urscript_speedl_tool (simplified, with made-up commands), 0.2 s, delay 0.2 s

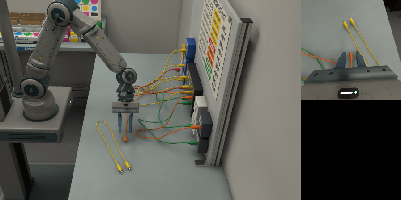R -65 912 1030, 1 82 -58, -100 -1 -3, 31. Base. Camera 968, 3 59 81, 100 -4 0

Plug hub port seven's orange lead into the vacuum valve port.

speedl(in_tool([-0.035, -0.006, 0.041, -0.05, 0.03, 0.02]), a=5)
rq_move(191)
set_base([0.000, 0.000, 0.00])
